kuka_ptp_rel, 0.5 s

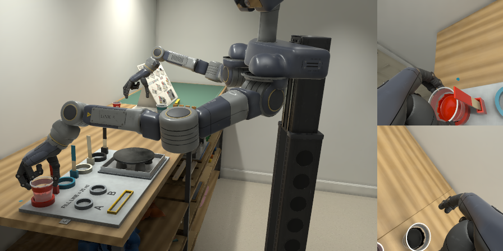R joints 76 84 -71 55 94 -71 -34, 522 -569 155, 0 0 -100, 99 16 0, 89, tips 15 -4 124, 23 100 126, 6 101 125, -9 40 66, -21 39 59. L joints 34 81 -85 55 60 -57 36, 705 264 74, 0 0 -100, -99 -15 1, 52, tips 16 -11 125, 24 -78 125, 6 -78 126, -10 -43 56, -22 -41 51. Torso joints 573. Base. Camera 331 1188 538, -4 -96 -29, -100 3 4

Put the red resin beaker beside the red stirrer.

R: PTP_REL {A1 0.64, A2 -4.00, A3 -2.54, A4 0.56, A5 -0.83, A6 4.31, A7 -1.75}
R: GRIP(84.2)
R: SET_thumb({thumb_x 0.0, thumb_y -0.1, thumb_z 1.0})
R: SET_index({index_x -0.2, index_y -1.2, index_z -0.2})
R: SET_middle({middle_x 0.0, middle_y -3.6, middle_z 0.0})
L: PTP_REL {A1 0.06, A2 0.04, A3 0.02, A4 0.09, A5 0.02, A6 -0.05, A7 0.01}
L: GRIP(77.1)
L: SET_thumb({thumb_x -0.1, thumb_y 9.9, thumb_z 0.1})
L: SET_index({index_x 0.2, index_y -13.5, index_z 0.2})
L: SET_middle({middle_x 0.0, middle_y -14.4, middle_z 0.2})
L: SET_ring({ring_x 0.2, ring_y 2.3, ring_z 6.3})
L: SET_little({little_x -0.5, little_y 1.0, little_z 3.2})
